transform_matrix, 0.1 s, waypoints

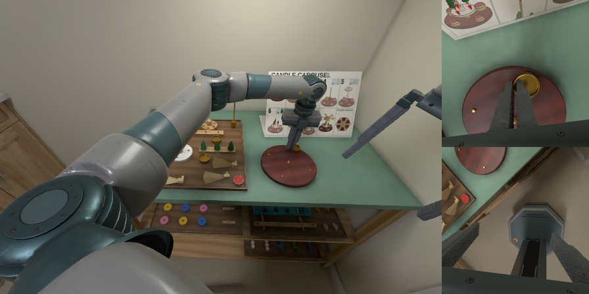R 453 -46 310, -10 25 -96, -20 -95 -22, 128. L 744 188 47, 0 0 -100, 54 -84 0, 6. Base. Head 40 43. Camera 120 54 568, 56 47 -68, 64 -77 0
right matrix: 0.975 -0.199 -0.101 0.453 -0.169 -0.954 0.248 -0.046 -0.146 -0.224 -0.964 0.310; gripper: 0.128
left matrix: 0.844 0.536 -0.001 0.744 0.536 -0.844 -0.001 0.188 -0.002 0.000 -1.000 0.047; gripper: 0.006
base: 0.000 0.000 0.000
head: 0.698 0.749

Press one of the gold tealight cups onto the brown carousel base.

right matrix: 0.975 -0.197 -0.103 0.453 -0.167 -0.954 0.247 -0.046 -0.147 -0.224 -0.963 0.310
left matrix: 0.848 0.529 0.003 0.744 0.529 -0.848 -0.001 0.188 0.002 0.002 -1.000 0.028; gripper: 0.000
base: 0.000 0.000 0.001
head: 0.691 0.748
